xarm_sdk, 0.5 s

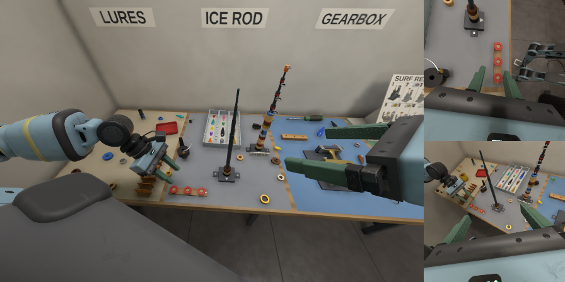R 413 -50 332, 38 68 -63, 87 -49 0, 110. L 371 262 89, 13 -55 -82, -98 -21 -1, 40. Base. Head 26 46. Camera 202 35 505, 63 30 -72, 44 -90 0
right.set_servo_cartesian([413.5, -50.4, 332.4, -180.0, -51.2, 60.6])
right.set_gripper_position(847)
left.set_servo_cartesian([370.6, 262.4, 89.1, -179.2, -34.5, -78.2])
left.set_gripper_position(305)
base.move(0.0, 0.0, 0.0)
head.move(25.9, 45.8)

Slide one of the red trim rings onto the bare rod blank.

right.set_servo_cartesian([413.6, -50.5, 332.3, -180.0, -51.2, 60.6])
left.set_servo_cartesian([345.2, 276.6, 74.4, -179.6, -33.2, -83.1])
base.move(0.1, 0.0, 0.0)
